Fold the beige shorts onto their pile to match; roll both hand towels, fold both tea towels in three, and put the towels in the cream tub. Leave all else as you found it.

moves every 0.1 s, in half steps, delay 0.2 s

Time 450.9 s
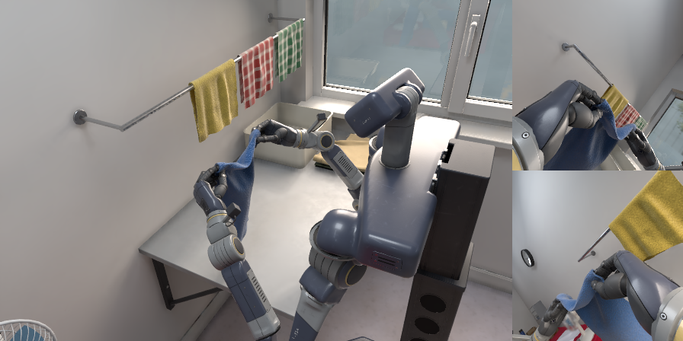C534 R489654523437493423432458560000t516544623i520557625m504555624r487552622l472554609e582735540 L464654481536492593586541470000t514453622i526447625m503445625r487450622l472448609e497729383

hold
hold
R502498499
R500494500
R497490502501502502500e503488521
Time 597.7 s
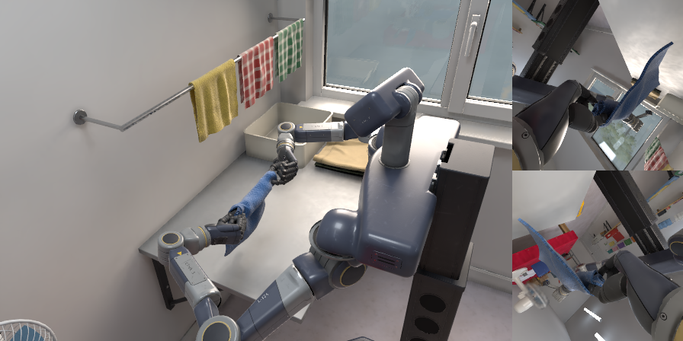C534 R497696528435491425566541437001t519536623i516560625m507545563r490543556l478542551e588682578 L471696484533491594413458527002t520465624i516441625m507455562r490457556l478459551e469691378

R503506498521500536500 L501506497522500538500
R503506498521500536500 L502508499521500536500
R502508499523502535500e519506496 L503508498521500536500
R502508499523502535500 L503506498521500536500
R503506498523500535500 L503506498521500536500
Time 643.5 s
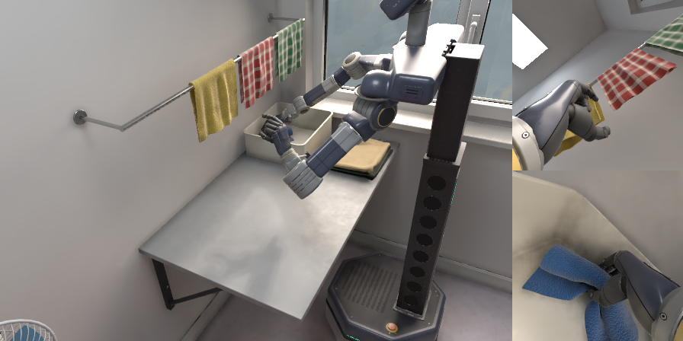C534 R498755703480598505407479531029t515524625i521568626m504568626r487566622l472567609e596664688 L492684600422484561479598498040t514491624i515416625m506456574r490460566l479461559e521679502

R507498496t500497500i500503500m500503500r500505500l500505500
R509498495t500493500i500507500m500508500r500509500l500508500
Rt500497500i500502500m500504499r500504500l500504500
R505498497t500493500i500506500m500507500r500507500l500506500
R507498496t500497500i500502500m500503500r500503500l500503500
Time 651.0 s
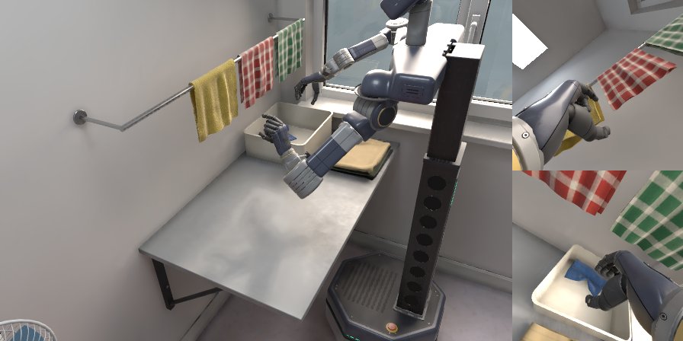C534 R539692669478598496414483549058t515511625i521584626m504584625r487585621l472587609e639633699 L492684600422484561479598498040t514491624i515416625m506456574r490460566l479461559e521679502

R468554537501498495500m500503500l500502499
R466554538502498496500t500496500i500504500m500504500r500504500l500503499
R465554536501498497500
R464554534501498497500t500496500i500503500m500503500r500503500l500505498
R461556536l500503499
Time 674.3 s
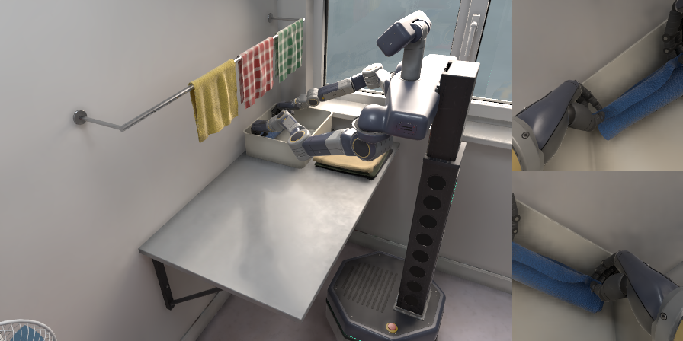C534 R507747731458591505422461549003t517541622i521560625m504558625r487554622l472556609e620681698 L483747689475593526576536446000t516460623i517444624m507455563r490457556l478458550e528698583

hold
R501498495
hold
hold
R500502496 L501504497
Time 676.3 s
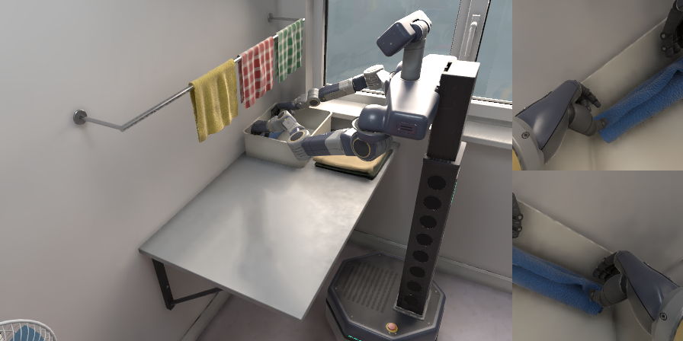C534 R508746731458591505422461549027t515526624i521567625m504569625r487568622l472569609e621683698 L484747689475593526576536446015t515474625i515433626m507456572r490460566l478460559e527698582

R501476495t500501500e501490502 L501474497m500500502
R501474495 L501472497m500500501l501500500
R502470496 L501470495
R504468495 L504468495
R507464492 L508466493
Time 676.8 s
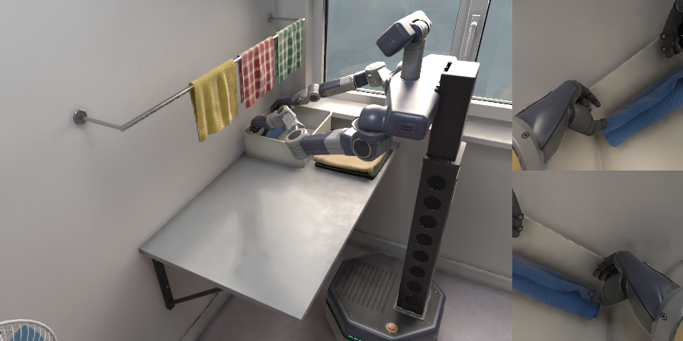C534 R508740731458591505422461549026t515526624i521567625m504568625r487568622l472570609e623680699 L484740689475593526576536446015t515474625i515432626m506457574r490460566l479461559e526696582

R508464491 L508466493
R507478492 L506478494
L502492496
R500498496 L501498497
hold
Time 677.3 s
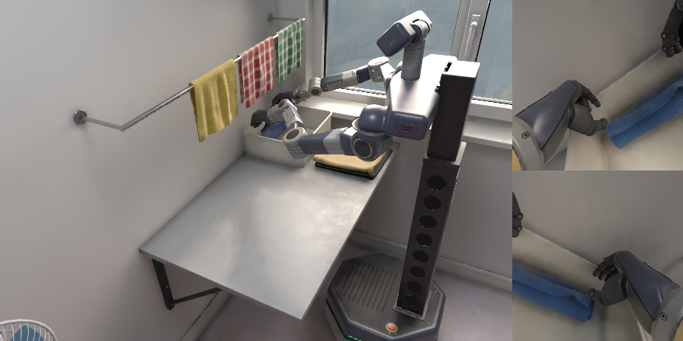C534 R509733730458591506422461549026t515527624i521567625m504568625r487568622l472570609e625675700 L485733688475593526576536446015t515474625i515432626m506457574r490460566l479461559e523694580

hold
R513506486499500498500t500503500i500497500m500497500r500497500l500497500 L517506490499500498500t500498500i500502500
R526516478497500495500t500504500i500499500m500499500r500494500l500494500 L532514484495500496500t500494499i500506499m500500499r500500499
R531522477497500495500t500503500i500498500m500497500r500497500l500497500 L536518482494500494500t500496500i500505500m500500501r500499500
R527522479497500495500t500504500i500496500m500495500r500495500l500494500 L529518483496500493500t500496499i500504499m501500500
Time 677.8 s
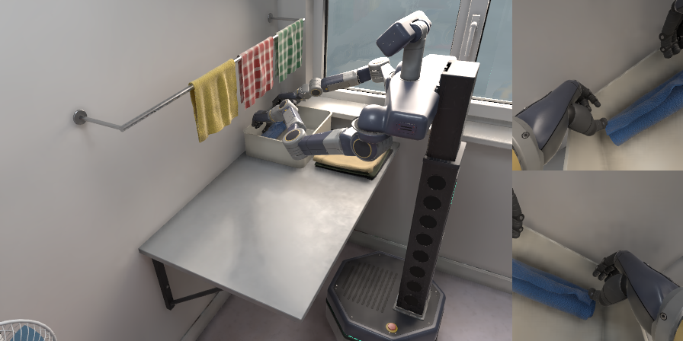C534 R511734728459591505421463549023t515528624i521566625m504566625r487566622l472568609e626675700 L487734687476594526577534446014t515473625i515433626m506457574r490460566l479461559e523695580

R521522481497500495500t500504500r500496500l500496500 L524520486496500493500t500493498i501507498m500500498r500500498l500500499e501504497
R516524484496500493500t500504500i500496500m500495500r500495500l500494500 L521522488496500493500t500496500i501505500m500499500r500501500l500500501
R512526489496500493500t500504500i500496500m500495500r500496500 L516522491496500493500i500502501m500500501
R508528493497500495500t500504500i500496500m500495500r500497500 L509524492494500494500t500500501i500501501r500500501l500500501
R504532495i500496500m500497500 L506528494t500497500i500502500
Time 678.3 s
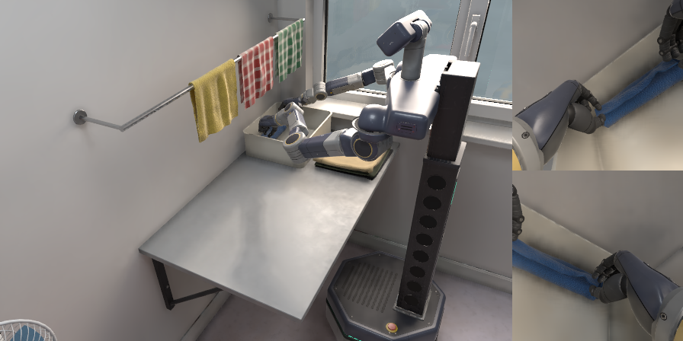C534 R517741724465594501420469551012t515534624i521561625m504560626r487559622l472560609e631678699 L495740683482596521579527444002t515465624i516442625m506456573r490460565l479461559e523698578

R501536495t500504498i500498499m500499499 L504532495499500498500t500497499i501505499m500500499l500500499
R501532495t500501500i500498500 L502528496t500498500i500501500m499500500
R501524497 L501522497t500497499i500504499m500500499
R497512499501500502500m500500501 L497514499502500503500t500500501i500499501m500500501
R493502500502500503500 L495504503505500504500t500498499i501503499m500500499
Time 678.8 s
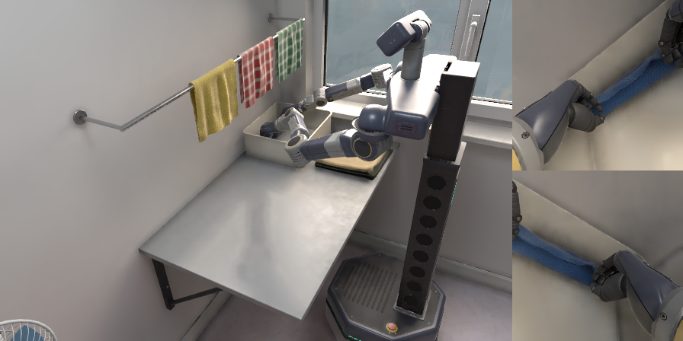C534 R518750724466594500419471551003t515538624i521557625m504556625r487557622l472559609e630683699 L496748683484597519579524444000t515463624i516444625m506457574r490460566l479461559e525700578

R489498504503500505500 L487498505506500506500t500501501i500498501m500500501
R483498507505500504500 L482498508504500507500
R482496508505500504500 L480498509504500507500
R482496508504500507500 L482498508506500506500
R482498508504500507500 L482498508506500506500
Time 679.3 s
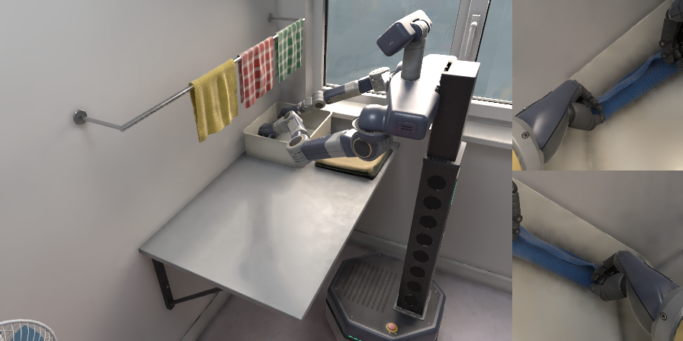C534 R515752726463593503420467550004t515538624i521556625m504556626r487557622l472559609e628686698 L492750685479595522578530445000t515463624i516444626m506457575r490460566l479461559e526701579

R482498508503500505500 L482498508507500508500
R482498508503500505500 L480498509507500508500
R482498508504500507500 L480500509505500509500
R481498507506500506500 L482500508505500509500
R483498507506502506500 L485500506507500508500
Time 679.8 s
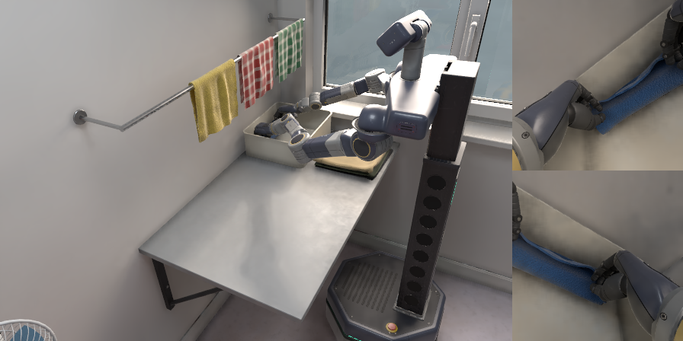C534 R509752729458591505422461549004t515538624i521556625m504556626r487557622l472559609e623687697 L486750689473592527576538446000t515463625i516444626m506457575r490460566l479461559e528700581

R489498504504500507500 L489498504507500508500
R494496501503500505500 L494498501506500506500
R497486499 L498488497
R501478497 L500478496501500502500
R502464496501500502500 L501466495e487486498
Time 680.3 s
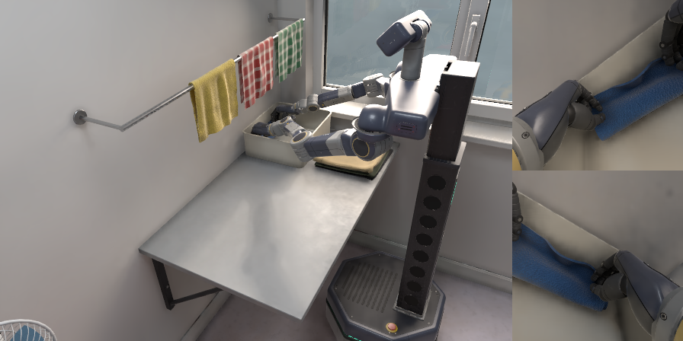C534 R505751731453588508424455548003t515537624i521556625m504556626r487557622l472559609e621692696 L483750691468589532573545448000t515463625i516444626m506457575r490460566l479461559e530700584

R505456493 L504460495e484482496
R509452492499500498500 L509456492499500498500
R516452491497500495500 L514456488497500495500
R523450484496500493500 L518452483496500493500
R528452481497500495500 L521454481495500496500
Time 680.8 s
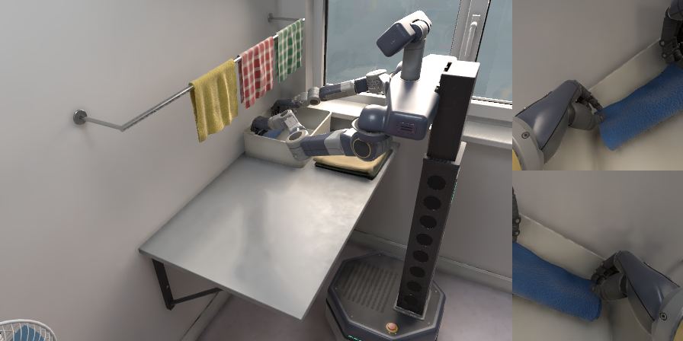C534 R507741731454588508424456548004t515538624i521556625m504556626r487557622l472559609e624688698 L484740690468589531573544448000t515463625i516444626m506457575r490460566l479461559e526697581

R520470486498500497500 L514470485
L505490493499500498500
hold
hold
hold
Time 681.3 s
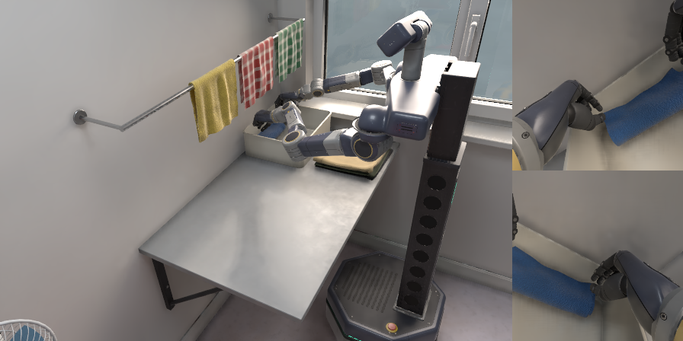C534 R511733728457590506423460549004t515538624i521556625m504556626r487557622l472559609e629678699 L487733687471591529574541447000t515463625i516444626m506457575r490460566l479461559e522696578

hold
L503496498
hold
hold
hold
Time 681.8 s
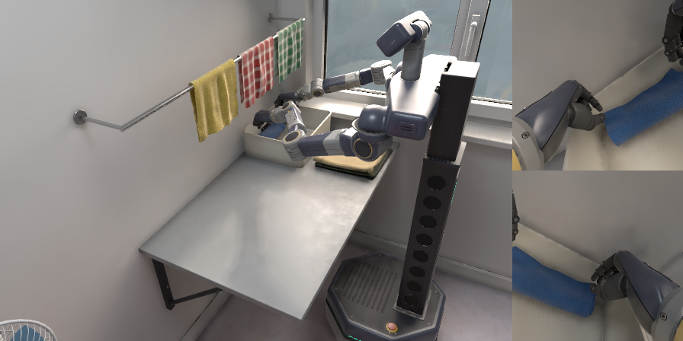C534 R511733728457590506423460549004t515538624i521556625m504556626r487557622l472559609e629678699 L487733687471591529574541447000t515463625i516444626m506457575r490460566l479461559e522696578

R519482482499500498500 L521482481502500499500
R539466468498500497500 L541464467501500497500
R547460461498500497500 L546458460501500497500
R541462460498500497500 L545460458501502497500e480496474
R536466458498500497500 L539462456
R532468456497498495500 L535464457500500496500
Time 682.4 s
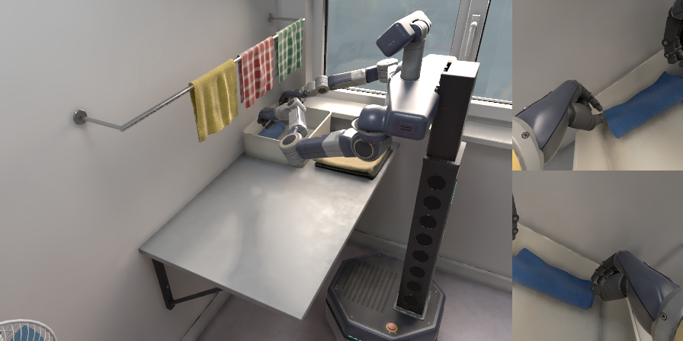C534 R518727723458591505422461549004t515538624i521556625m504556626r487557622l472559609e637676699 L494727682472591530575540447000t515463625i516444626m506457575r490460566l479461559e519697573

R530466457497498495500 L532466456
R529466455495500496500e528482496 L530466452500500496500
R527468452491498496500 L527466447501502490500
R524468449485498495500 L521466441504502484500
R518466443484498493500 L514468432505502481500e482508448
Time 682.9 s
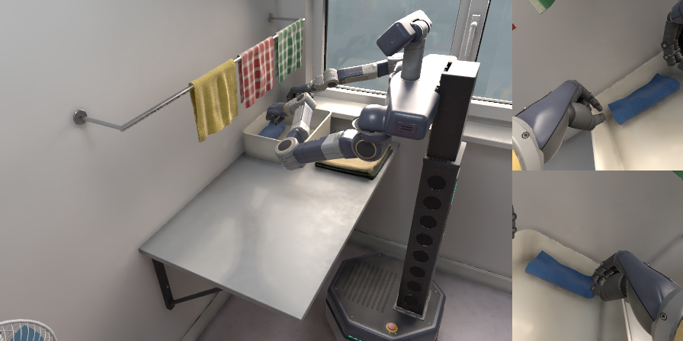C534 R527718712462592503421466550004t515538624i521556625m504556626r487557622l472559609e646671698 L504717670475592531576538447000t515463625i516444626m506457575r490460566l479461559e515697566

R515466438484496493500 L510468425505502481500e480506442
R510468434484496496500 L504468419506500483500e484510437
R508470433484496496500 L500472417506500483500e490516432
R504474435483496494500 L494476418505502481500e496518429
R500476436483498494500t500496500i500504500m500503500r500503500l500503500 L490476418505502481500t499503500i499497500e500520428
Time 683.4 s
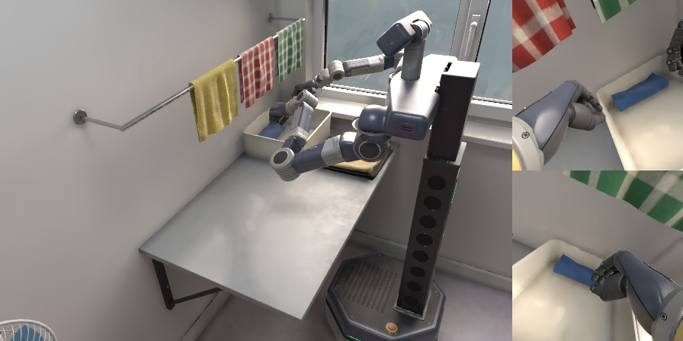C534 R532710696467594488418477552004t515538624i521556625m504556626r487557622l472559609e650662697 L508708652490593536580529448000t515463625i516444626m506457575r490460566l479461559e510699551

R496480438480500493500 L486480420508502482500e507528424
R493480440478500494500m500504500r500504500l500503500 L483484422512502484500t500502500e515532422
R490482439476502495500t500496500i500504500m500505500r500504500l500504500 L480486421514502485500t500504500i499496500e524534421
R490484439476502495500r500504500l500504500 L478486422514502485500t500502500i500497500m500500499e532536424
R487484438476502495500t500494500i500506500m500505500r500505500l500506500 L474488420513502483500t500506500i499494500e538534430
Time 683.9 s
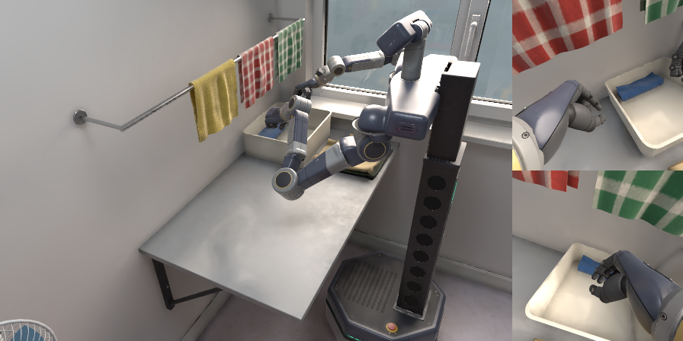C534 R532704678472592471416492554010t515534624i521560625m504559626r487560622l472562609e646657697 L506702630506590543583519448002t515466625i516441626m506457575r490460566l479461559e512706530

R484486437476502495500t500496500i500504500l500503500e463510508 L472490419513504483500t500502500i500498500e543534434
R480490438475502493500t500494500i500506500m500506500r500506500l500506500e457516509 L467494420514504485500t500507500i499493500e546532439
R480492442476502495500e456510504 L466496425513502486500
R487494466487502498500e473502502 L477496453508500491500
Re488500500
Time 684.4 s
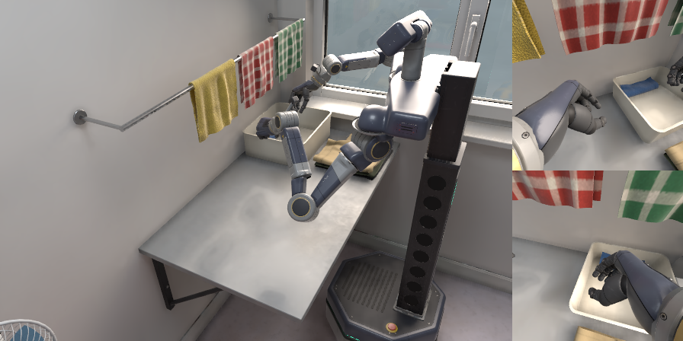C534 R528700660476584451418509556024t515528624i521566625m504566626r487567622l472569609e636658699 L499699609520581555585514448010t515471625i515436626m506456574r490460566l479461559e523716510

R503498501500500500500
hold
hold
hold
R502500499 L502502499
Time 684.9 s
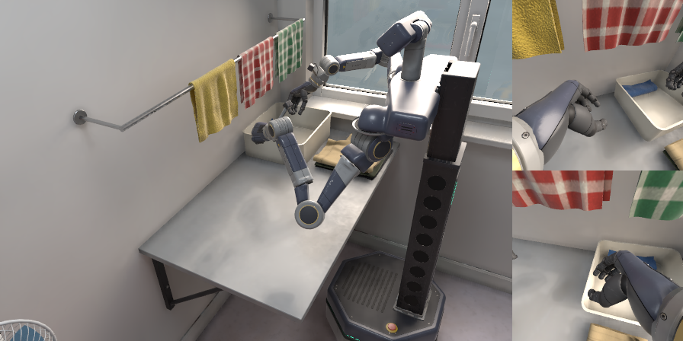C534 R527699656477581446418514556029t515525624i521569625m504569626r487570622l472572609e633658699 L496699603524578558585512449017t515475625i515431626m506456574r490460566l479461559e526718507

R503500501 L500502500
hold
hold
hold
hold
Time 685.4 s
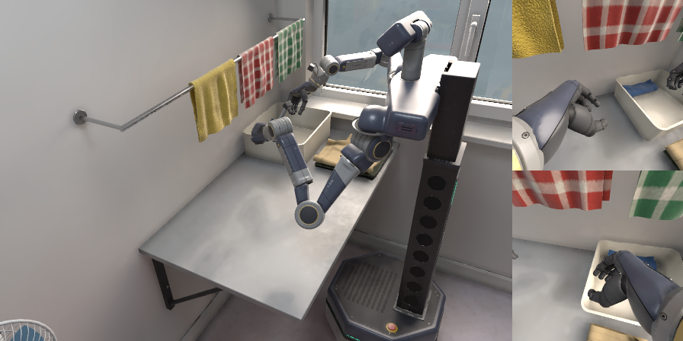C534 R527699656477581446418514556029t515525624i521569625m504569626r487570622l472572609e634658699 L496699603524578558585512449017t515475625i515431626m506456574r490460566l479461559e527718507

Re495522503
Re492548507
Re491546505
R502500499
hold
hold
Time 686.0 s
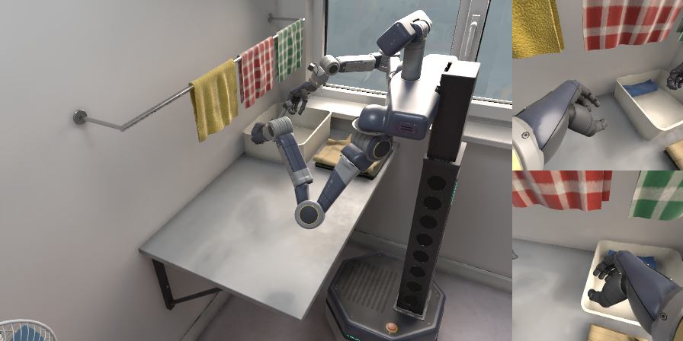C534 R527699656477581446418514556029t515525624i521569625m504569626r487570622l472572609e633665700 L496699603523578558585512449017t515475625i515431626m506456574r490460566l479461559e527718507

hold
hold
B499503500
B497512500
B494523500
B492533501
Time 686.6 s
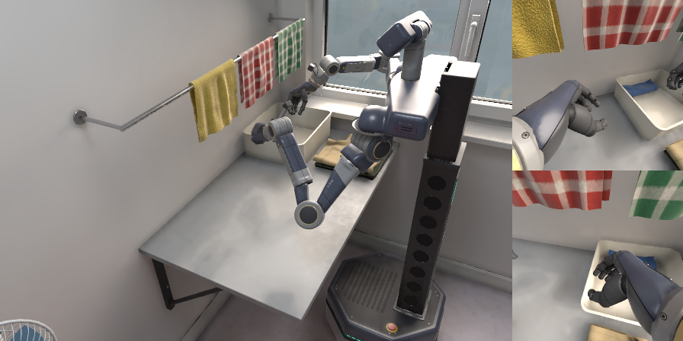C534 R526699656477581446418514556029t515525624i521569625m504569626r487570622l472572609e632665699 L496699603523578558585512449017t515475625i515431626m506456574r490460566l479461559e526718507

B489543502
R499498494500500500500 B487551501
B486556501
B485560501
B484562501
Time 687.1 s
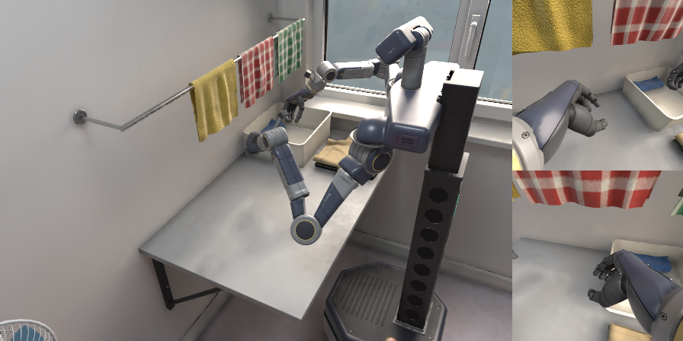C534 R520699636477581446418514555029t515525624i521569625m504569626r487570622l472572609e626665680 L490699583523578558585512449017t515475625i515431626m506456574r490460566l479461559e521718486

B484561501
B485558502
B486553502
B488547501
B490539501
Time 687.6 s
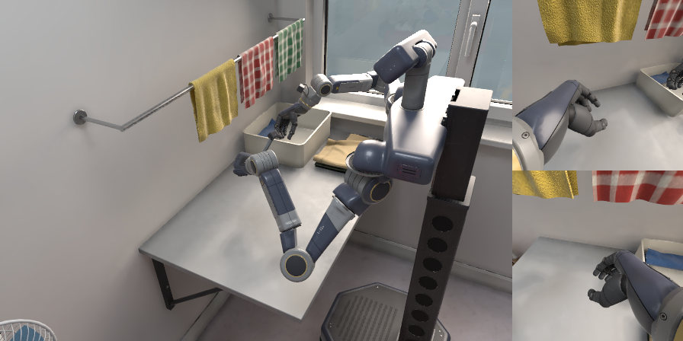C534 R511699601477581446418514555029t515525624i521569625m504569626r487570622l472572609e616666646 L480699548523578558585512450017t515475625i515431626m506456574r490460566l479461559e512718453

B493529500
B496518500
hold
hold
hold
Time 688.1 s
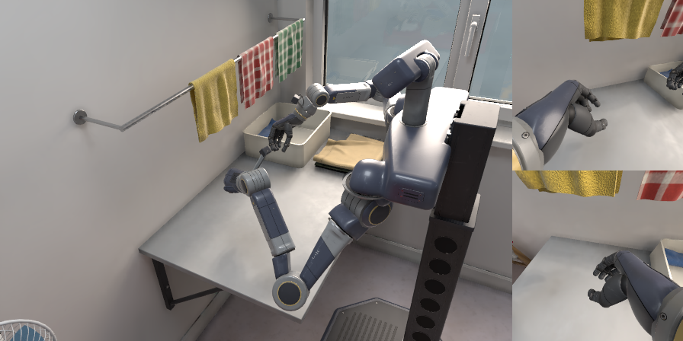C534 R505699581478581446418514555029t515525624i521569625m504569626r487570622l472572609e611666627 L475699528523578559586512450017t515475625i515431626m506456574r490460566l479461559e507718433

hold
L500498493500500500500
hold
hold
L503500501
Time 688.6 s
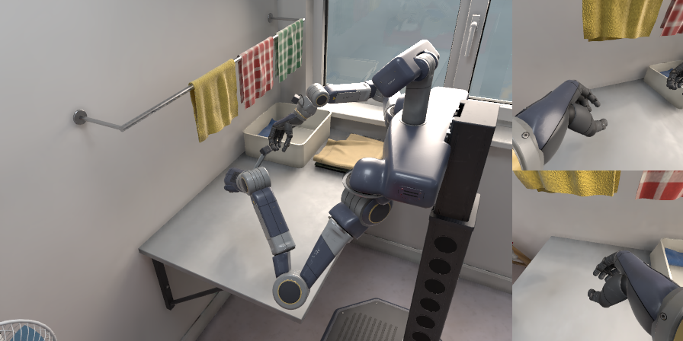C534 R505699582477581446418514555029t515525624i521569625m504569626r487570622l472572609e611666627 L475699529523578558586512450017t515475625i515431626m506456574r490460566l479461559e507718433

hold
hold
hold
Rt500496501i499506502m500496497r500499500
Rt500485502i498517503m501483486r501487493l501494498
Rt500473501i496527501m501476469r502474476l505477488
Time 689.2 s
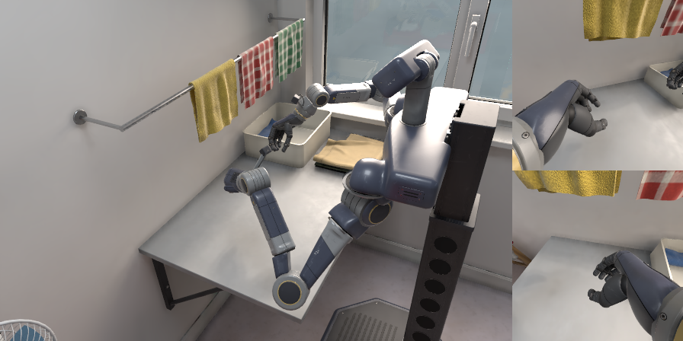C534 R505699582477581446418514555029t515525624i521569625m504569626r487570622l472572609e611665627 L475699529523578558586512450017t515475625i515431626m506456574r490460566l479461559e507718433

Rt500470498i495529496m502479460r502472455l507467469
Rt500477496m501493469r503484458l505477459
Rm501500484r501497471l502491465
Rm500499494r500503490l500499484
Rm500499495r500501496l500500496
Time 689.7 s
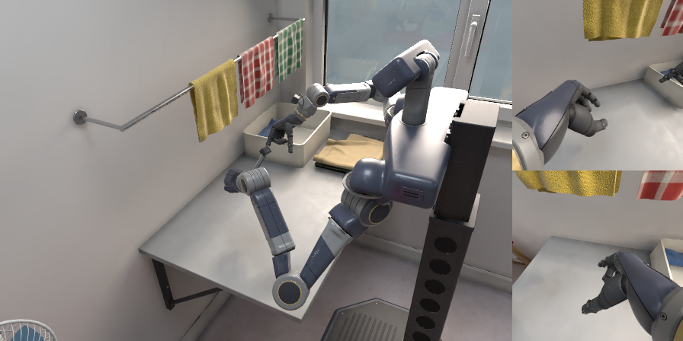C534 R505699582477581446418514555064t515493624i516600625m506543583r490539579l479539579e611665627 L475699529523578558586512450017t515475625i515431626m506456574r490460566l479461559e507718433

Rr500500498l500500498
hold
hold
Rl500500499
hold
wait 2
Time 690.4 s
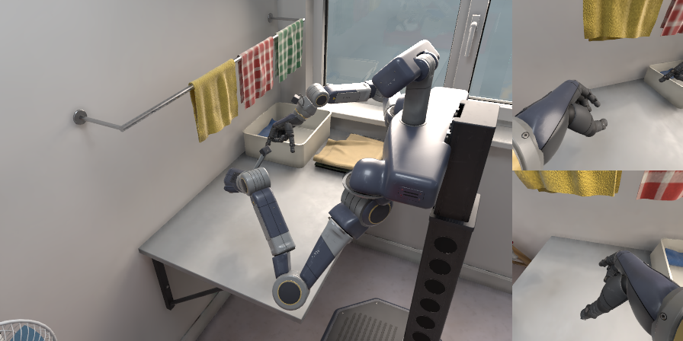C534 R505699582477581446418514555070t515488623i515602625m506543575r490540566l478539560e611666627 L475699529523578558586512450017t515475625i515431626m506456574r490460566l479461559e507718433

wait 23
R502500496496502498500t501504501i500499500
R507506480471518487500t500502501i500502499
R509510464446534474500t500503501i500501499
R512512461435538468500
R511512463433540467500t500503501i500502500
R509512467433540467500
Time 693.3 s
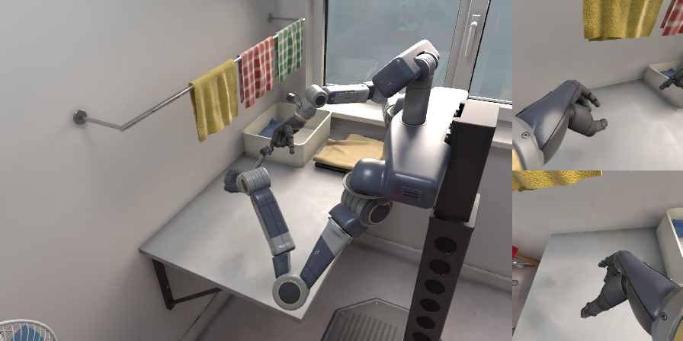C534 R506700576477566429431541560066t515490624i515599626m506543575r490540566l478539560e609667627 L475699529523578558586512450017t515475625i515431626m506456574r490460566l479461559e507718433

R508510470434540466500t500503500i500501499
R506506474437540463500t500508501i500495501m500500499r500500499l500501499
R505504476440538456500t500502500i500498500r499500500
R505502476441538453500t500505501i500493501
R503502477441538453500t500512501i500487501m500500497r500500497l501500497
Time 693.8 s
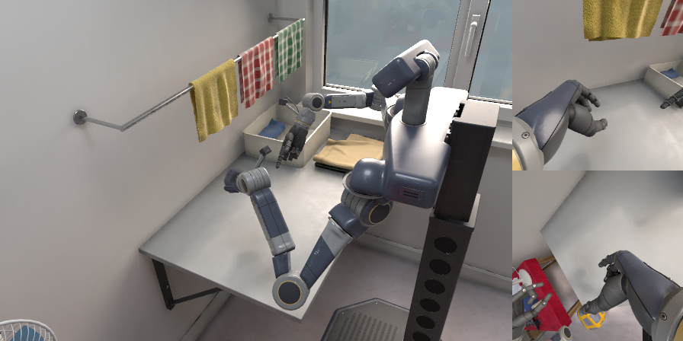C534 R507701568460525412476590536059t515497625i515597626m506543574r490540566l478539560e609675627 L475699529523578558586512450017t515475625i515431626m506456574r490460566l479461559e507718433

R502502480441538453500t500504501i500497501m500500501r501500500l501500500
R503500482442538452500t500511501i500490501m500500498r500501498l501500498
R504500486445534449500t500496499i500503499m500500502r500500502l500500502
R502498487445530444500t500507500i500491500m500500499r500500499l500500499
R502498487444530443500t500493498i500508498m500500502r500500502l500500502
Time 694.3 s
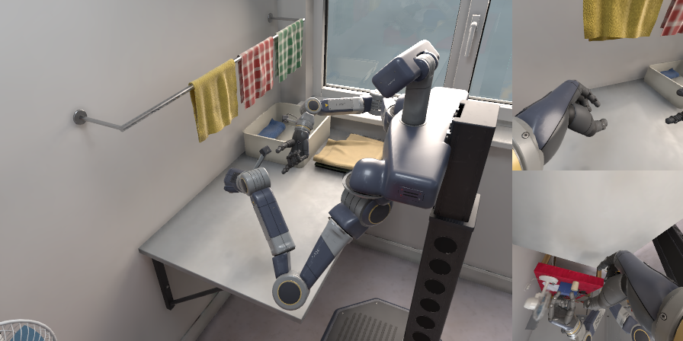C534 R507701563434502425525595481043t515507626i515586627m506543572r490540564l479539558e608680626 L475699529523578558586512450017t515475625i515431626m506456574r490460566l479461559e507718433

R500498488445530444500t500505500i500496500m500500499r500500499l500500499
R501496490445530444500t500495499i500506499m500500501r500500501l500500501e502506499
R502496492445528442500t500504500i500495500
R501494495445524442500t501516499i501485499m500500498r500501498l500500498
R500492496445518442500t500501499i500500499m500500501r500500501l500500501
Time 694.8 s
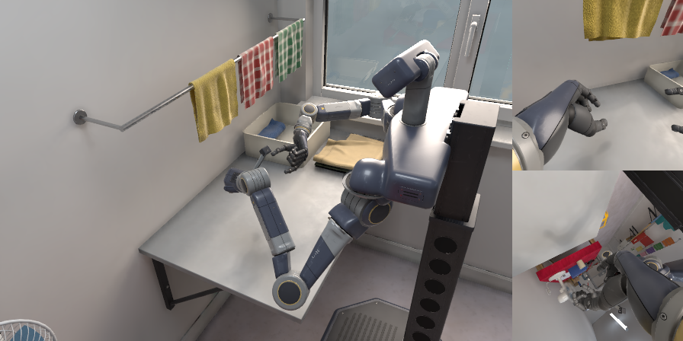C534 R506701561417509445553546428045t515505625i515588626m506543573r490540565l479539559e608683626 L475699529523578558586512450017t515475625i515431626m506456574r490460566l479461559e507718433

R498490497444516440500t500504499i500497499m500500501r499500500l501500500
R498488497444516440500t499495500i499506500r500500502l500500501
R499488498445516442500t500497500i500503500r500500501l500500501
R498488501445516442500t500498500i500502500
R496484505443512441500
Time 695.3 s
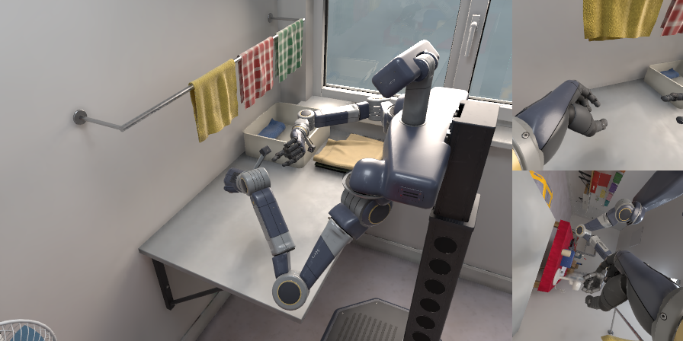C534 R505699560420531449543472415037t515511625i515583626m506543574r490540566l479539559e607686625 L475699529523578558586512450017t515475625i515431626m506456574r490460566l479461559e507718433

R493484508439508443500t500502500i500498500
R491482512438506446500t500507500i500494500m500500499r500500499l501500499
R490480515439504447500t500503500i500497500m500500501r499500500e496508498
R489480518440504445500t501510499i501490499m500500499r500500499
R489480520440504445500t500501500i500499500m500500501r500500501
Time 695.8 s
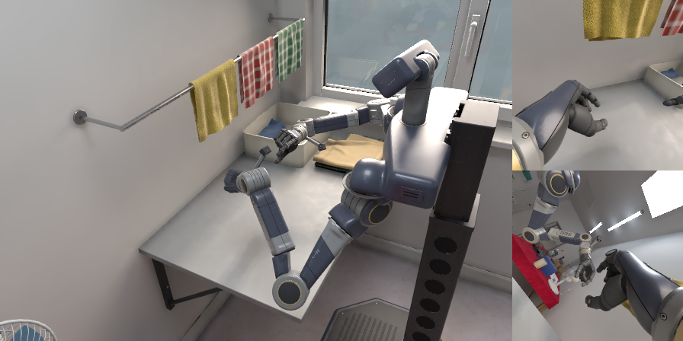C534 R504695562436540435503416446034t515513625i515580626m506543574r490540566l479539560e608689625 L475699529523578558586512450017t515475625i515431626m506456574r490460566l479461559e507718433

R488482528437500451500t500505500i500494500m500500499r500500499
R484482532434498455500t500498500i499502500m500500501r500500501l500500501
R483482538434498457500t500499500
R481484543434498457500t499500500i500501500
R481490548433498456500t500501500i500499500
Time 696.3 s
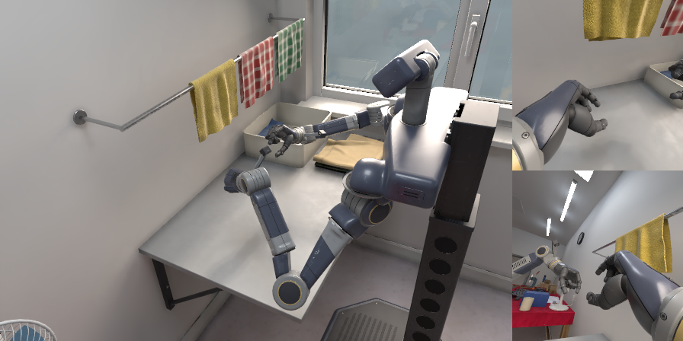C534 R500689569452521415457410502027t515518624i515576625m506543574r490540566l479539560e608692624 L475699529523578558586512450017t515475625i515431626m506456574r490460566l479461559e507718433

R483494551432496458500t500503500i500497500e503506498
R484500556430496467500t501508499i501492499m500500499r500500499l500500499e500514496
R483506558428496472500t500503500i500497500
R483510563428496472500t500507499i500494499
R485510569427496473500t501515497i501486497m500500497r500500497l500500498
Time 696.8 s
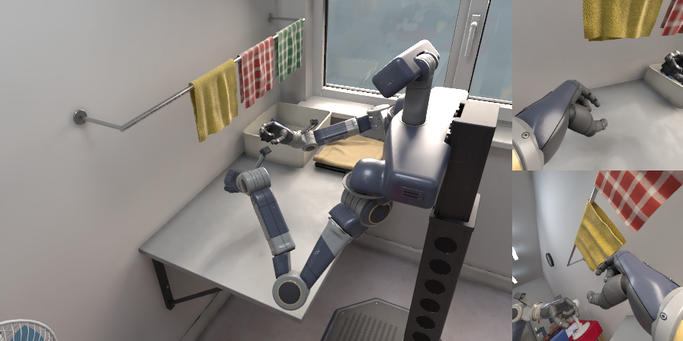C534 R495687584456479413428450548021t515522624i516572625m506543574r490540566l479539560e609695623 L475699529523578558586512450017t515475625i515431626m506456574r490460566l479461559e507718433

R488512574428496475500t500503500i500497500m500500501r499500500l501500500
R488514572433496476500t501512497i501488497m500500499r500500499l500500499
R494508545459498485500t499491502i499508502m500500502r500500502l500500501
Rl500500501
Rt499490502i499509502
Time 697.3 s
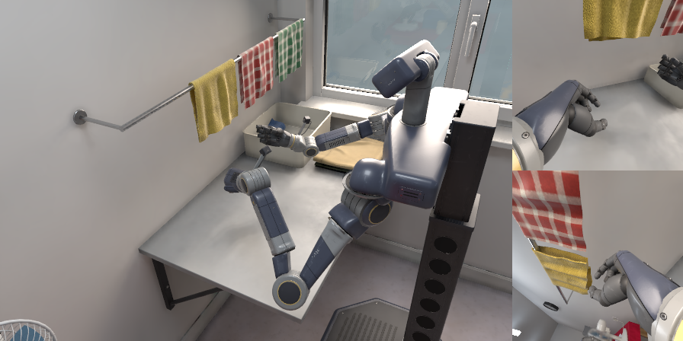C534 R490689604449440438420507559004t516533622i516561623m506543573r490540565l479539558e610700621 L475699529523578558586512450017t515475625i515431626m506456574r490460566l479461559e507718433

hold
hold
Le493478476
Le487454454
Le488444447
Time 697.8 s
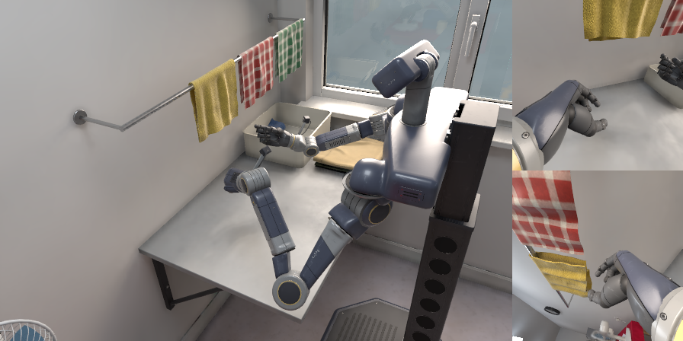C534 R490689605449439439420509559018t515523624i515570625m506543574r490540566l478539559e611700621 L475699529523578558586512450017t515475625i515431626m506456574r490460566l479461559e507718433

Le489438449
Le489434453
Le491430457
Le493426460
Le494422466
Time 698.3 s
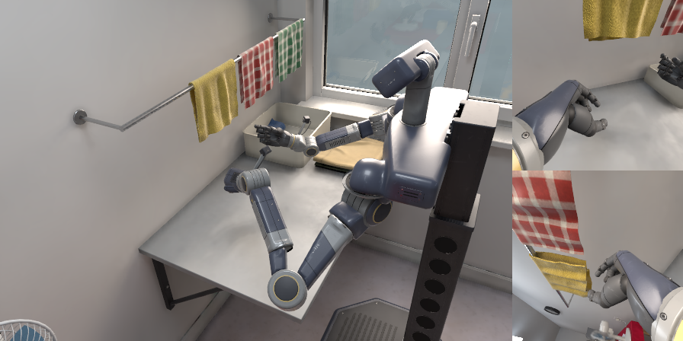C534 R490689604449439439420508559018t515523624i515570625m506543574r490540566l478539559e611700621 L475699529523578558586512450017t515475625i515431626m506456574r490460566l479461559e504703420

Le496434477
hold
hold
hold
L490494503511494498500
